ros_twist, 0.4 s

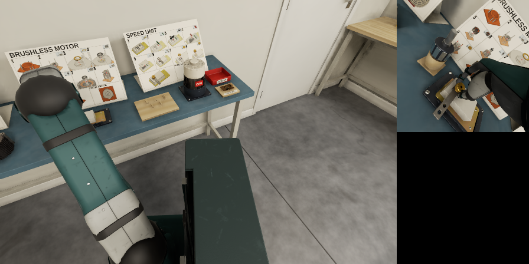R 471 -549 62, 1 -1 -100, 58 -81 2, 3, tips 3 34 124, 25 59 125, 7 45 69. Base. Head -92 48. Camera -63 94 641, -2 -67 -74, -100 4 0

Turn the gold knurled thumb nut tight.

twist: {linear: {x: 0.000, y: 0.000, z: 0.000}, angular: {x: 0.00, y: 0.00, z: 0.00}}
gripper: {position: 0.000}
thumb: {thumb_x: 0.005, thumb_y: 0.004, thumb_z: -0.005}
index: {index_x: -0.007, index_y: -0.001, index_z: -0.001}
middle: {middle_x: 0.000, middle_y: 0.000, middle_z: 0.000}
cmd_vel: {linear: {x: 0.000, y: 0.000}, angular: {z: 0.002}}
head: {pan: 0.00, tilt: 0.00}
